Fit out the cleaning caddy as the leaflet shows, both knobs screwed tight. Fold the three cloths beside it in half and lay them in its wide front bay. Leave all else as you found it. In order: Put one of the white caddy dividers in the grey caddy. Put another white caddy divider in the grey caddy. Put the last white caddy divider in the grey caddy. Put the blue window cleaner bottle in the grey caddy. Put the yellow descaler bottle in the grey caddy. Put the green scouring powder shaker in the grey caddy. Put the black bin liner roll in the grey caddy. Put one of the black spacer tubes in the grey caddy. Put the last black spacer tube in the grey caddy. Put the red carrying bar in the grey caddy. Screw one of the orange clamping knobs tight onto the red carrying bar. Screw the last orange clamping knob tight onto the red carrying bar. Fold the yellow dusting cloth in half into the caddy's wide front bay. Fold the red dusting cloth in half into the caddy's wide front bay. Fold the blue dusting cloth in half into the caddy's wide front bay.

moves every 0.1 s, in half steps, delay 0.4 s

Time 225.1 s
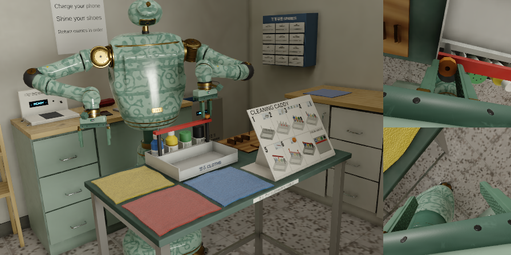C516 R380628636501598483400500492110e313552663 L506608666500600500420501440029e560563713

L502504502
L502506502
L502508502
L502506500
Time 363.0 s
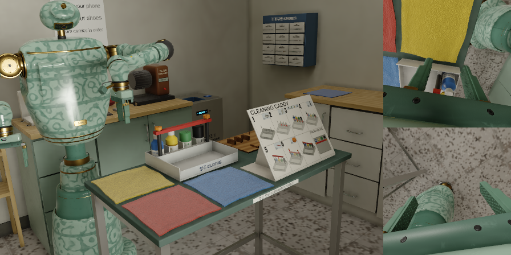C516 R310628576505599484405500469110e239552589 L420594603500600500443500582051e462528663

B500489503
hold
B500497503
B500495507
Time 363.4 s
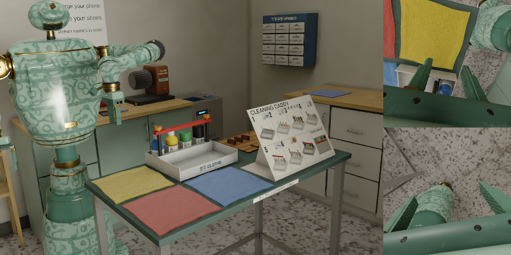C516 R304628569506599484406500467110e232552580 L412593599500600500441500581051e453528660

B500491513
B500487520
B500483526
B500479532
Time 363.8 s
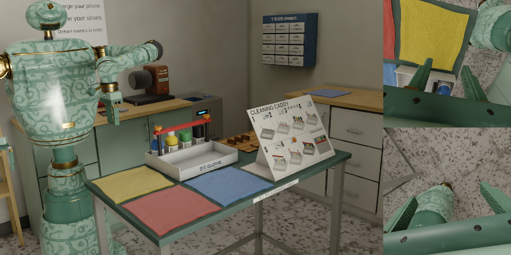C516 R303628568506599484406500466110e230552577 L411594598500600500441500581051e450528659

B500474539
B501470544
B501466550
B501463556
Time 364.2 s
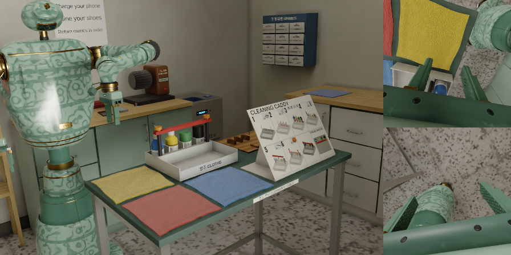C516 R304628563507599484408500460110e231552569 L411593600500600500436500577051e447528662

B501460560
B501456565
B501453569
B502451572
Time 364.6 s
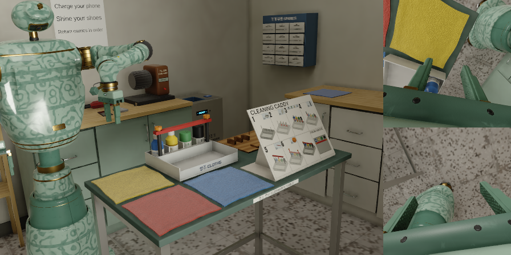C516 R309628552509599485414500448110e236552550 L410594603500600500426500567051e438528670

B502450574
B502448578
B503446580
B503445581
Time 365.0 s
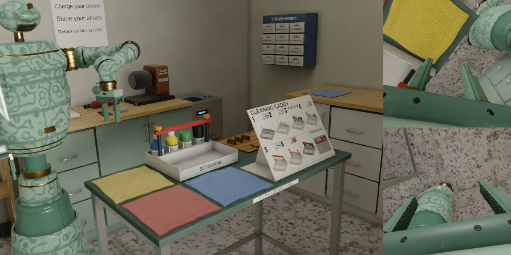C516 R319628539512599487426500433110e247552523 L407593608500600500414500552051e422528678

B503444583
B503444584
B502444583
B502444582
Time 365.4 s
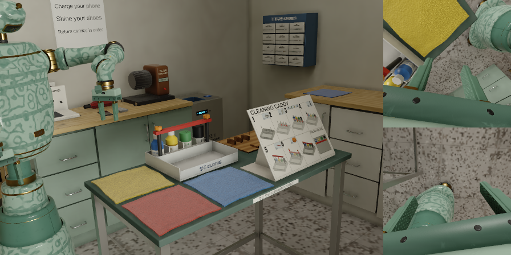C516 R333628525514598490443500418110e266552493 L404593613500600500405500531051e403528685

B503445581
B503447579
B502448578
B502449576
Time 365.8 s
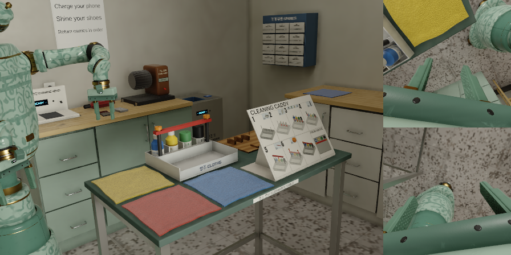C516 R352628515516599494465500406110e294552468 L398594618500600500400500506051e380528686

B502451573
B502454568
B501456565
B501458562
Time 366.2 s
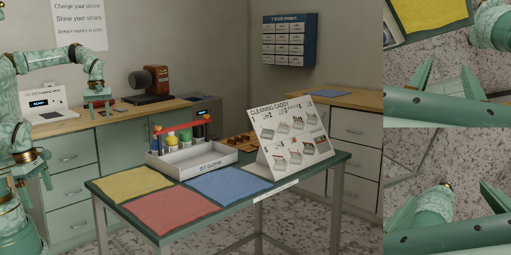C516 R371628509517599498488500401110e327552450 L392594620500600500401500483051e358528683

B501462557
B501465552
B500469545
B500473540
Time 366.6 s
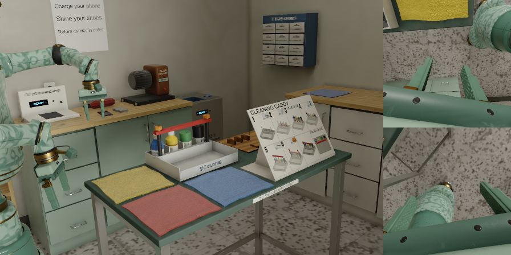C516 R388628508517599501508500400110e357552441 L387594621500600500407500464051e341528676

B500477534
B500481527
B500486521
B500490515
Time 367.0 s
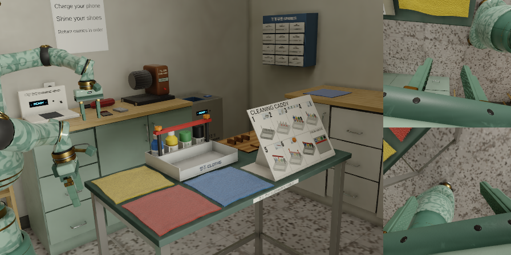C516 R401628510517599504523500403110e381552439 L383594621500600500413500451051e329528668

B500494509
B500496503
B501490500
B503478499
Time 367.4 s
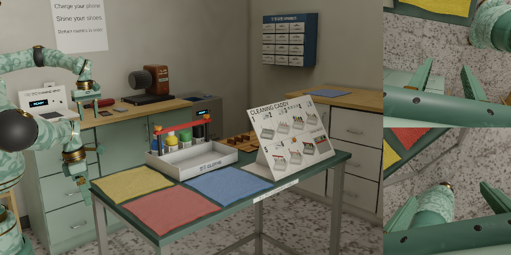C516 R407628511516599505530500405110e394552439 L381593621500600500417500444051e322528663

B504466499
B505458499
B505454500
B505454500
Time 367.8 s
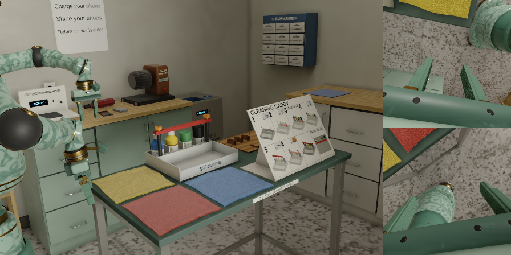C516 R409628510517598505531500405110e398552438 L382594620500600499418500443051e323528660

B505457500
B504465500
B503476500
hold
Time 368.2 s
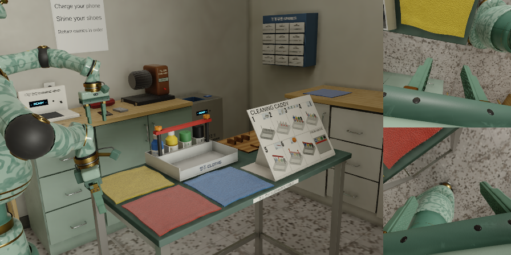C516 R421628496516599505531500405110e408552426 L395594605500600500418500443051e334528648

hold
hold
hold
hold
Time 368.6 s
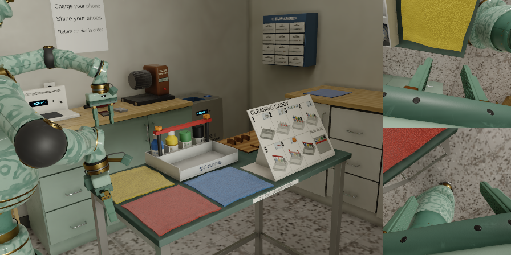C516 R430628485516599506531500405110e418552414 L404593595500600500418500443051e343528637

hold
hold
hold
hold
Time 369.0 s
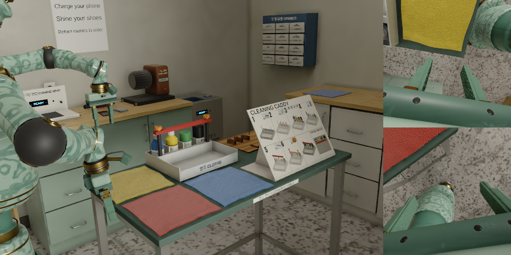C516 R430628486516599505531500405110e419552414 L403593596500600500418500443051e344528636

hold
hold
R497504507500498502500
R497510515501492506500
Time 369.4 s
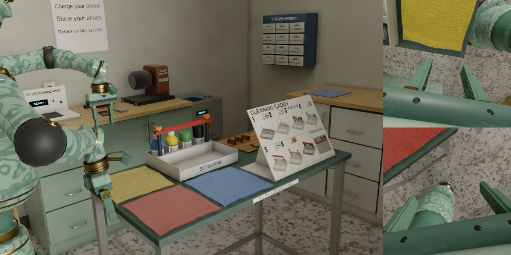C516 R430628486516599505531500405110e419552414 L403594596500600500418500443051e344528636

R495518525504486509500e505526513
R493526540504480511500e511538524
R490532557507474515500e517546537
R485532574510466519500e521552547
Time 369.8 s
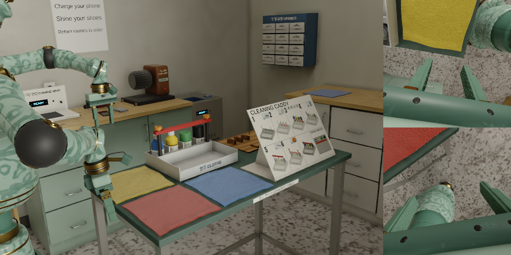C516 R430629487515599506532501405110e419553414 L403593596500600500418500443051e344528637

R480530591512456518500e528552564
R479528604513448516500e537548580
R479520616515440515500e542540596
R479512624514434512500e545528610
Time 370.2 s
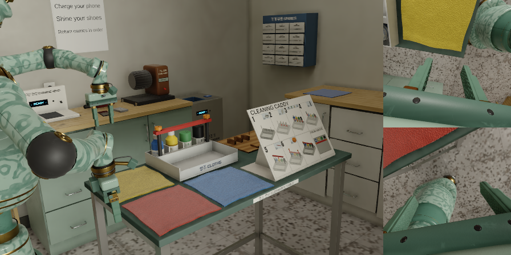C516 R428635497504599511547508412110e421560419 L403593596500600500418500443051e344528636

R481502626514430508500e548510623
R484494619513426502500e547492630
R490488612509424496500e543472632
R501482602506424491500e537454631
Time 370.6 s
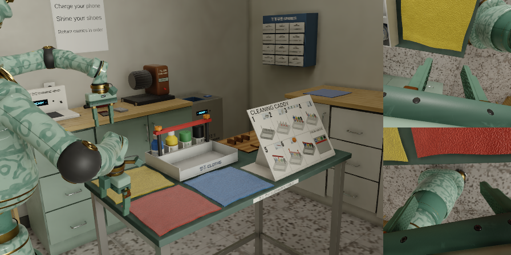C516 R424640519486597518575522438110e428571436 L403593596500600500418500443051e344528637

R515476591505430485500e528440625
R527470578503436481500e517430615
R535464569500440478500e507424604
R542460561498448478500e499424592
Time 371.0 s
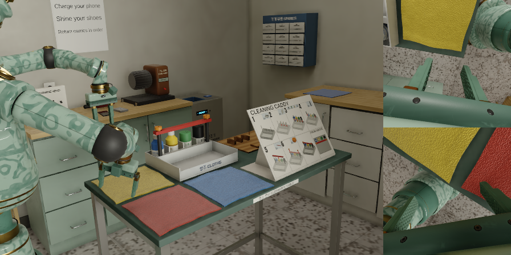C516 R422639545476596514596525489110e438570463 L403594596500600500418500443051e344528636

R544460551498456478500e494428576
R540462541498466480500e491438559
R535466532499474482500e490450545
R524474522497482486500e490466534
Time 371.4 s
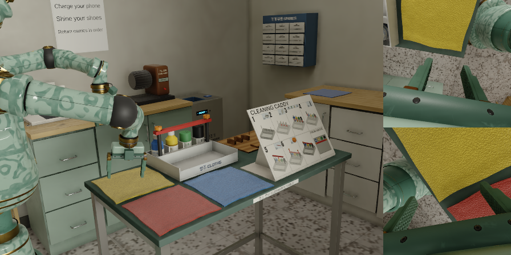C516 R428633561485599505593512534110e443556488 L403593596500600500418500443051e344528636

R514484512499490492500e495482517
Re498492509
hold
hold
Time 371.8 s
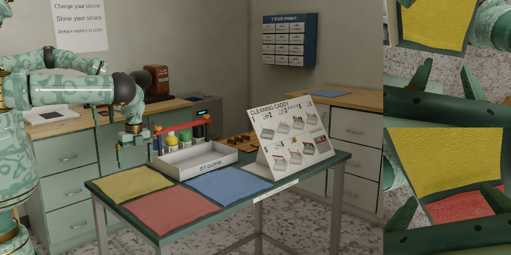C516 R437625569498600501584501555110e441543501 L403594596500600500418500443051e344528636

hold
hold
R500500498500500500460 L500502500500500500495
R500504498500500500460 L502512502
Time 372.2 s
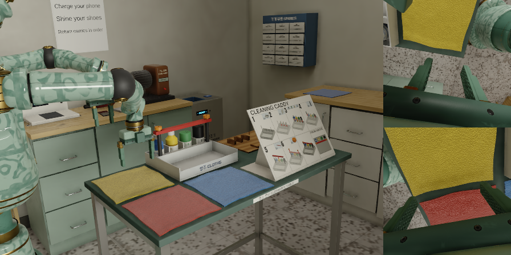C516 R438624570500600500582500557110e441540504 L403593596500600500418500443051e344528637

R500508500500500500460 L505524505
R500514502500500500469 L508538511
R500518502 L510550512
R500522500 L513562516
R502524500 L515570517
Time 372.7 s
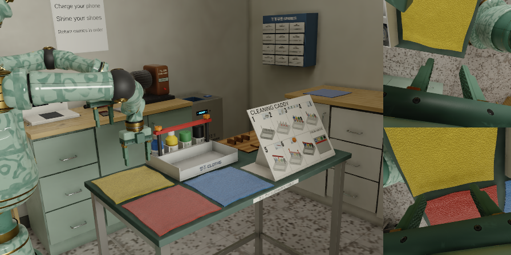C516 R438625570500600500582500557070e441540503 L404595596500600500418500443046e344528636

R502528500 L518576519
R500528502 L520580519
R500528502 L518580519502498500500
R500528500 L518580519
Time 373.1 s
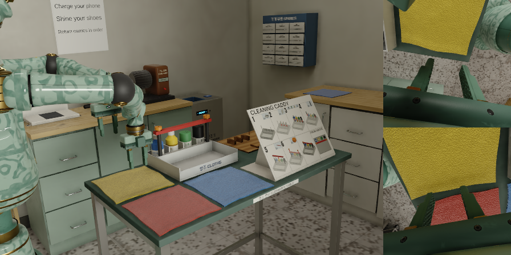C516 R438629570500600500582500557046e440543504 L406607599500600500418500443046e345535636

R502528500 L515576515
R500530500 L512572512
R500534500 L508566509
R500538500 L503558506
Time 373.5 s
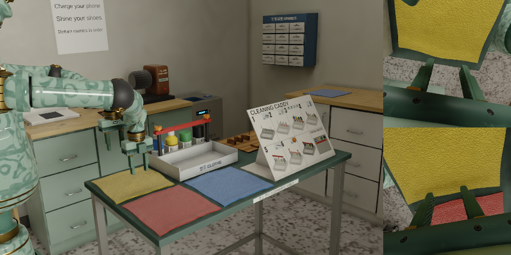C516 R439635571500600500582500557046e439548506 L410624603499600500418499443046e347547633

R500536500 L502550502
R500532500 L500544500
R500526498 L500536498
R498520500 L500528498
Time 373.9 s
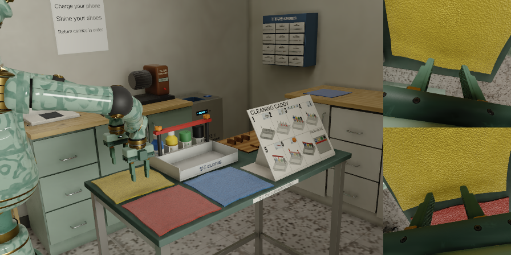C516 R439642571500600500582500557046e437552507 L413639605499600500418499443046e349557629

R498514500 L500520500
R498508500 L500512502
L500506500
hold
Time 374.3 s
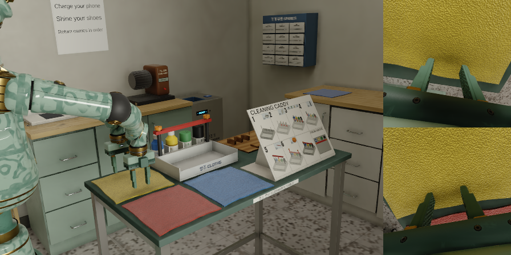C516 R439649570500600500582500557046e435557508 L413648605500600500418500443046e350563626

hold
hold
hold
R500500500 L498500498
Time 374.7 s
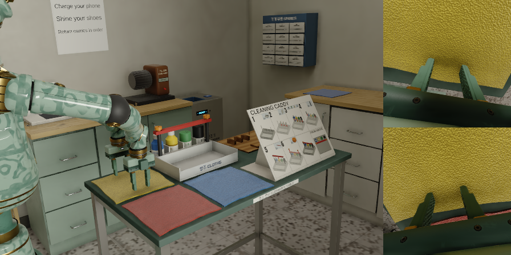C516 R439651571500600500582500557046e434559508 L413651606500600500418500443046e350565625

R500502500 L498504498
R500504498 L500506500
L500504500
R500502498 L500504500
L498506500
R498502500 L500506500
R498502500 L500504498
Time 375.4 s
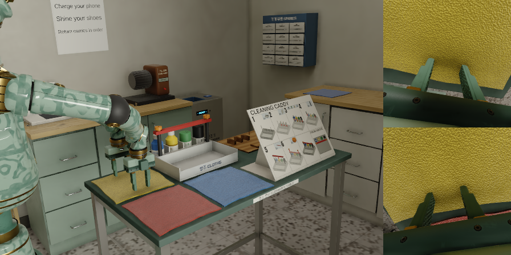C516 R439651571500600500582500557046e434560508 L413652606500600500418500443046e350565624

R500504500500500500495 L500504498500500500494
R500504500 L500506500
hold
hold
